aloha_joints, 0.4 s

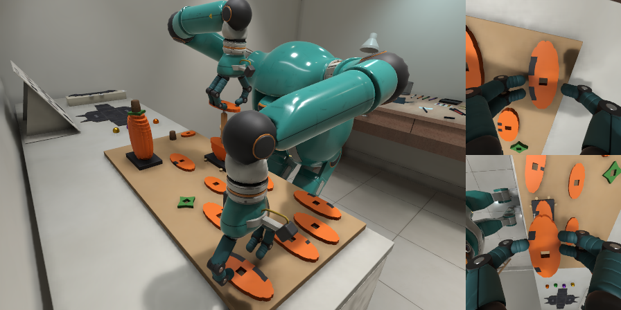R joints 139 31 -75 92 113 -99 93, 400 68 1006, 0 -10 -100, 100 -1 0, 41, tips 0 -29 131, 12 28 131, -12 31 131. L joints 117 69 -102 57 -68 78 18, 638 405 844, 1 0 -100, 99 14 1, 51, tips 0 35 132, 12 -33 132, -12 -34 133. Torso joints 375. Base. Camera 853 632 1206, -57 -69 -44, -77 63 1
[2.046, 1.197, -1.776, 0.995, -1.190, 1.355, 0.311, 0.40, 0.000, 0.035, 0.132, 0.012, -0.033, 0.132, -0.012, -0.034, 0.133, 2.419, 0.537, -1.305, 1.598, 1.971, -1.727, 1.626, 0.33, 0.000, -0.029, 0.131, 0.012, 0.028, 0.131, -0.012, 0.031, 0.131, 0.375, 0.000, 0.000, 0.000]

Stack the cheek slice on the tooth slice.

[2.045, 1.196, -1.776, 0.994, -1.189, 1.354, 0.311, 0.41, 0.000, 0.035, 0.131, 0.012, -0.033, 0.132, -0.012, -0.034, 0.132, 2.410, 0.537, -1.330, 1.618, 1.963, -1.692, 1.647, 0.21, 0.000, -0.017, 0.125, 0.012, 0.019, 0.128, -0.012, 0.021, 0.128, 0.375, 0.000, 0.000, 0.000]
